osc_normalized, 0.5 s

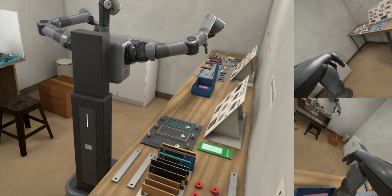R 567 -500 1136, 4 -1 -100, 52 85 2, 96, tips 17 -12 122, 29 105 124, 6 106 125, -13 40 66. L 610 333 1128, 17 -6 -98, -92 34 -18, 45, tips 17 -4 123, 27 -88 125, 6 -44 75, -13 -40 67. Base. Camera -1266 -679 1574, 87 26 -43, 32 -95 7

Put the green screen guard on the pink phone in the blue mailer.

[0.000, 0.000, 0.000, 0.000, 0.000, 0.000, -1.00, 0.000, 0.000, 0.000, 0.000, 0.000, 0.000, 0.000, 0.000, 0.000, 0.000, 0.000, 0.000, 0.000, 0.000, 0.000, 0.000, 0.000, 0.000, 0.06, 0.000, 0.000, 0.000, 0.000, 0.000, 0.000, 0.000, 0.000, 0.000, 0.000, 0.000, 0.000, -0.087, 0.000, -0.006]
